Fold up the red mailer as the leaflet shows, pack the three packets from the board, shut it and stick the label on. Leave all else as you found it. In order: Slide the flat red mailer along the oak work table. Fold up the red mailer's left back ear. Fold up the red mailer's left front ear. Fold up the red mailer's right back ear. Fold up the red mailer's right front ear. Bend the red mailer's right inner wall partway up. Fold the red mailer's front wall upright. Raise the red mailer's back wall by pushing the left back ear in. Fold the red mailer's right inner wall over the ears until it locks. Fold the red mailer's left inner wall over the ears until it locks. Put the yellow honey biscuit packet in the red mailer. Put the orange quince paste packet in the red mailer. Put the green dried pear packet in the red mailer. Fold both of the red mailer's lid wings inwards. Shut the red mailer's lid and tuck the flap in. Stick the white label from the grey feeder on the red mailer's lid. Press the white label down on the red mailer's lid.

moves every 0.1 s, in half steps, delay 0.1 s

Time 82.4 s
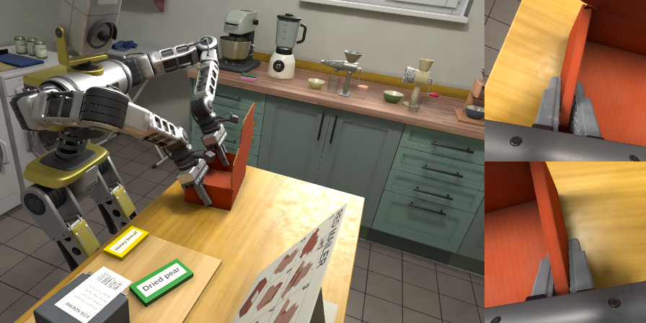C528 R494664480550586489478500402010e438578432 L505659533546588491481499402012e477577602

hold
hold
L504518501501498496500
L504524499501498492500
L504524499499500491500
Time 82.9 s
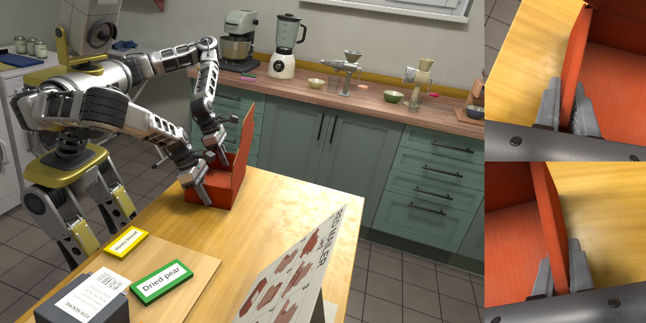C528 R494664480550586489478500402010e438578432 L505660533547588491482500402012e478578602

L503522499
R503502499500500500500 L503500499501500503500
L503498499
hold
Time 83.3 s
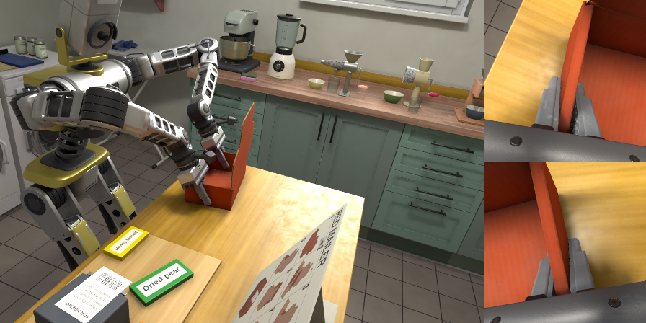C528 R493664480548587489479500402010e438578432 L505661533550586491482500402012e478579602

hold
hold
R504514499496500492500 L497522501499500497500e506524500
R504522501496498488500 L497538501498500493500e511544500
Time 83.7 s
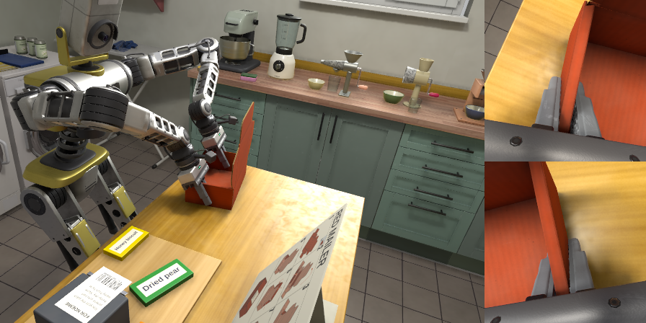C528 R494664480549586489479500402009e438578432 L505660533550586491482500402012e478579602

R504526501498498489500 L496536501e509538499
L498528499501500503495
L498528499
hold
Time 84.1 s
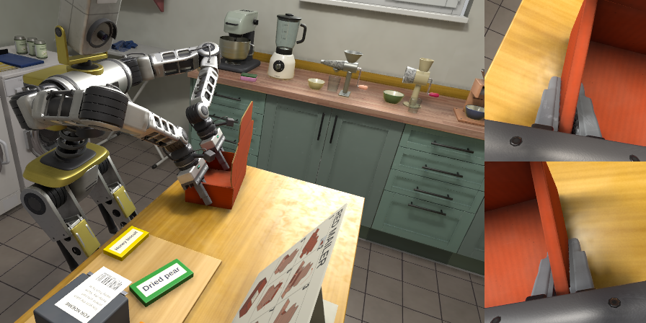C528 R494664480551585489479500402009e438578432 L505663534553584491482500402009e479583603

hold
hold
L498530499
L498536499
L498540499
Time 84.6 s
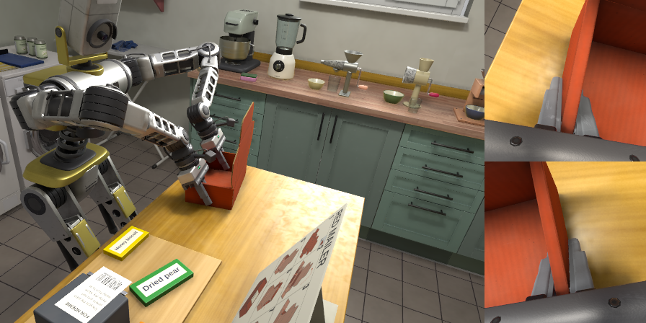C528 R494664480550586489479500402009e438578432 L505663534552585490482500402009e479583603

L498542499501500498505
L498544499
hold
hold
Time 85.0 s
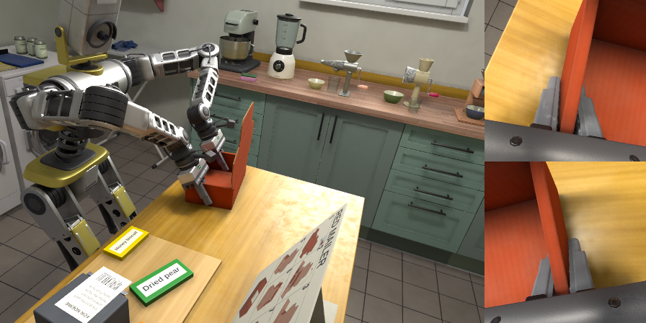C528 R494664480551586489480500402009e438578432 L505664533551585490481500402014e479584603

hold
L502536501
L504538501
L504542501
L504544501
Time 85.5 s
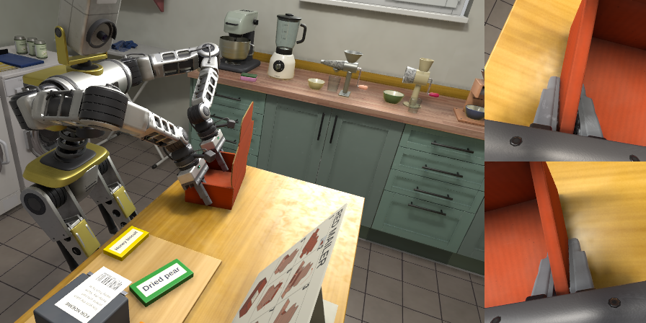C528 R494664480551585489479500402009e438578432 L505664533550586489481499402014e479584603

hold
L504540501
L504524501
L504506501
